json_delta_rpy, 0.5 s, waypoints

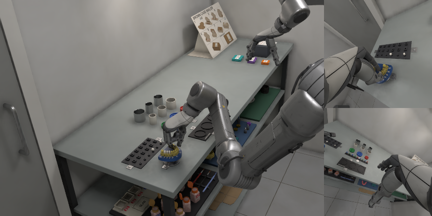R 515 -249 308, 0 0 -100, 100 0 0, 104, tips 9 -10 133, 25 112 135, 7 113 135, -11 113 131. L 642 150 72, 0 1 -100, -57 -82 0, 4, tips 16 -36 134, 17 -65 135, 7 -47 79, -10 -43 70. Base. Camera -137 938 843, 64 -60 -48, -72 -69 -8

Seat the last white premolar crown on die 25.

{"right": {"position": {"x": 0.0, "y": -0.2, "z": 0.0}, "rotation": {"roll": -0.1, "pitch": 0.0, "yaw": 0.0}}, "left": {"position": {"x": 28.4, "y": -8.6, "z": 15.1}, "rotation": {"roll": -0.1, "pitch": -0.3, "yaw": -11.7}, "grip": 0.05, "thumb": {"thumb_x": 0.3, "thumb_y": 0.4, "thumb_z": 0.0}, "index": {"index_x": -1.0, "index_y": -1.3, "index_z": 0.0}, "middle": {"middle_x": -1.0, "middle_y": 0.0, "middle_z": 1.8}, "ring": {"ring_x": 0.0, "ring_y": 0.0, "ring_z": 1.5}}, "base": {"forward": 0.0, "left": 0.1, "turn_left": 0.0}}
